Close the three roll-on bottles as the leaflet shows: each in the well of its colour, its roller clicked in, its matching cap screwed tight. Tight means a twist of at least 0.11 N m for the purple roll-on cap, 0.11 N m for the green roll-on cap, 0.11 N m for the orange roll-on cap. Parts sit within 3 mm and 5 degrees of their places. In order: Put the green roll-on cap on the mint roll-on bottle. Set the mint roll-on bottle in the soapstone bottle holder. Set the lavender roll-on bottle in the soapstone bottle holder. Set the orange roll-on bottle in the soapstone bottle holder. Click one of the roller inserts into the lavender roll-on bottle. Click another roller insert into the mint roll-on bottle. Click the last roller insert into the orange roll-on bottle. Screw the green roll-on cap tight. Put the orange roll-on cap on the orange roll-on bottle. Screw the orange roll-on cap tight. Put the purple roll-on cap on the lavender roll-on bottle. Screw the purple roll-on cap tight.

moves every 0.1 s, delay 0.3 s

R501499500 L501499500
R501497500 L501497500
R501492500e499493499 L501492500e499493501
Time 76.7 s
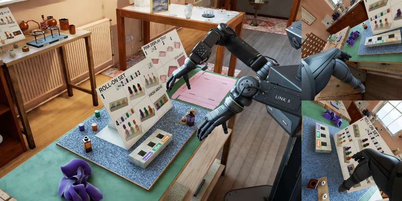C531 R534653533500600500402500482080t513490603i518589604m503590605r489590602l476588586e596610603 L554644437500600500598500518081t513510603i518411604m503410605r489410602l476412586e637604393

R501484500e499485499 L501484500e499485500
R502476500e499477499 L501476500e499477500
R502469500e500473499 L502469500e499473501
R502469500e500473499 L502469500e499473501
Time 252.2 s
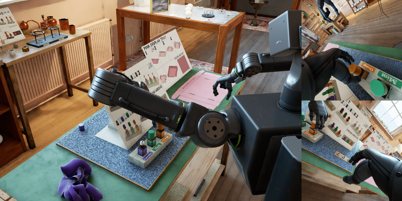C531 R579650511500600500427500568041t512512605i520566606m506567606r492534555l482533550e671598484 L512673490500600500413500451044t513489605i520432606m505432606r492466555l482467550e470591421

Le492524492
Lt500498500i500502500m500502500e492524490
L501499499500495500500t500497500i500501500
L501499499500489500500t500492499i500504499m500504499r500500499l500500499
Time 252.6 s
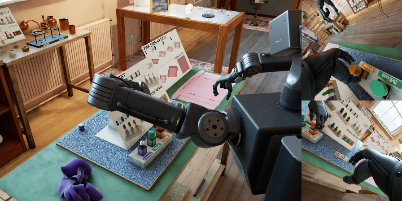C531 R579650511500600500427500568041t512513605i520566606m506567606r492534555l482533550e671598484 L512673490500600500413500451044t513489605i520432606m505432606r492466555l482467550e469594419

L501499499500476501500t500499500i500501500m500501500r500501500l500500501e498498489
L501499499500463501500t500494499i500504499m500504499l500501500
L501498498501455500500t500502500i500500501m501500500r500500501l500500501e502483491
L502498498501455500500e500491492
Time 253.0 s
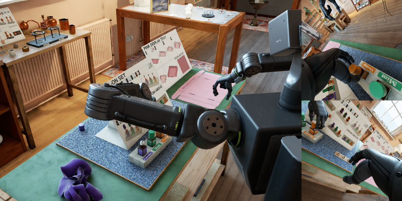C531 R579650511500600500427500568041t512513605i520566606m506567606r492534555l482533550e671598484 L512673490500600500417500444037t513485604i520435605m505435605r492466555l482467549e467600416

L503498498501455499500i500499500m500499500
L502499499500452500500
L501498501501449500500
L500498501502446501500
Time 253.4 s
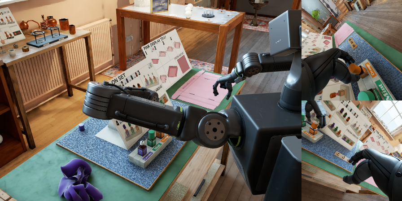C531 R580650511500600500427500568041t512512605i520566606m506567606r492534555l482533550e671598484 L512673490499600499455499411037t513485604i520435606m506436605r492466556l482467550e467597412

L501498501502446501500e514483542
L502498500501446501500e525469555
L502499500501449501500t500496500i500503500m500503500e534460559
L501499499500459501500t500495500i500504500m500504500e536463550
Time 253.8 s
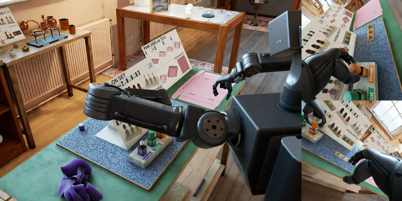C531 R579650511500600500427500568041t512512605i520566606m506567606r492534555l482533550e671598484 L511673490500600499515499401038t513486604i520436605m505436605r492466556l482467550e467599415

L500499499500470501500i500504500m500504500e530473536
Lt500496500i500504500m500504500
L500499498500493501500t500497500i500504500m500504500
Lt500497500i500504500m500504500
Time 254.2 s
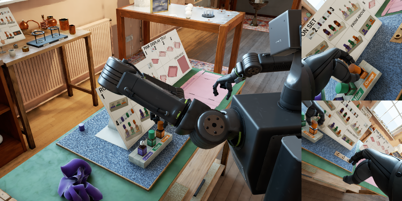C531 R580650511500600500427500568041t512512605i520566606m506567606r492534555l482533550e671598484 L512673490501600500566500425032t513483604i520438605m505438605r492466556l482467550e476588432

Lt500497500i500504500m500504500
Lt500497500i500504500m500504500
Lt500496500i500504500m500504500
Lt500499500i499500500m501500500
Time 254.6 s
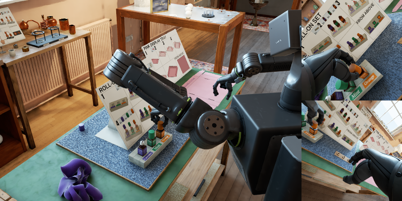C531 R579650511500600500427500568041t512512605i520566606m506567606r492534555l482533550e671598484 L512673490500600501573500432024t513479604i520443605m505443605r492466556l482467550e480584437

L500499499500505500500t500493498i499502499m500502499r500500499l500500499
L500500499500512500500t501486496i499505498m500505498r500500497l500500498
L500500499500523500500t501484495i499508498m499507497l501500498
L500499499500533500500t501486496l501500498
L501499498500541500500t501486496i499508498m500508497r500500498l501500498
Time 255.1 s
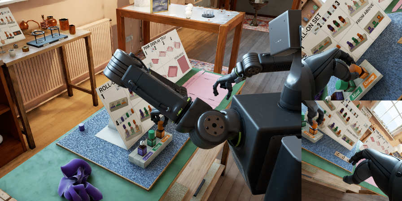C531 R580650511500600500427500568041t512512605i520566606m506567606r492534555l482533550e671598484 L512673490500600500572500431021t513478604i519444605m506445605r492466556l482467550e480584437

L501499498500544500500t500486496r500500498
L501499499500545500500r500500498l500500498e490497472
L501499499500545500500
L501500499500545500500m500507498r500500498l500500498
